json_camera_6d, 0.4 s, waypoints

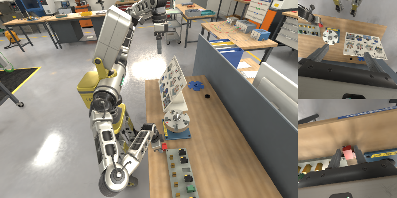R 69 294 839, 32 68 66, -12 -66 74, 40. L 56 -280 740, 7 74 67, 4 -67 74, 110. Base. Camera 1688, -7 -74 -67
{"right": {"position": [0.069, 0.294, 0.839], "rotation": [-0.939, 0.318, 0.134, -0.119, -0.663, 0.739], "gripper": 0.040}, "left": {"position": [0.056, -0.280, 0.740], "rotation": [-0.997, 0.025, 0.079, 0.041, -0.674, 0.738], "gripper": 0.110}, "base": [0.000, 0.000, 0.000]}

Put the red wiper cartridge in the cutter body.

{"right": {"position": [0.069, 0.297, 0.842], "rotation": [-0.939, 0.318, 0.134, -0.119, -0.664, 0.739], "gripper": 0.040}, "left": {"position": [0.056, -0.280, 0.740], "rotation": [-0.997, 0.025, 0.079, 0.041, -0.674, 0.738], "gripper": 0.110}, "base": [0.000, 0.000, 0.000]}
